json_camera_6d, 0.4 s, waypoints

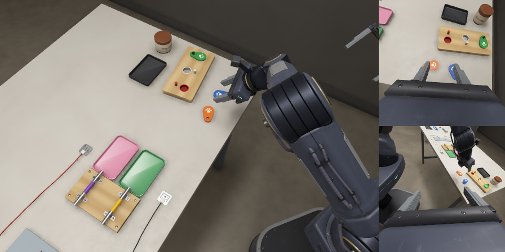R 493 -183 839, -77 59 23, -58 -81 13, 110. L 103 -112 948, -59 14 79, 38 -82 43, 60. Camera 851, 2 -52 -85
{"right": {"position": [0.493, -0.183, 0.839], "rotation": [-0.266, 0.032, -0.963, -0.577, -0.806, 0.133], "gripper": 0.110}, "left": {"position": [0.103, -0.112, 0.948], "rotation": [-0.707, -0.561, -0.430, 0.384, -0.815, 0.433], "gripper": 0.060}}

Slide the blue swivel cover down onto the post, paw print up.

{"right": {"position": [0.494, -0.182, 0.839], "rotation": [-0.265, 0.032, -0.964, -0.577, -0.806, 0.132], "gripper": 0.110}, "left": {"position": [0.120, -0.133, 1.021], "rotation": [-0.741, -0.482, -0.468, 0.210, -0.828, 0.519], "gripper": 0.060}}
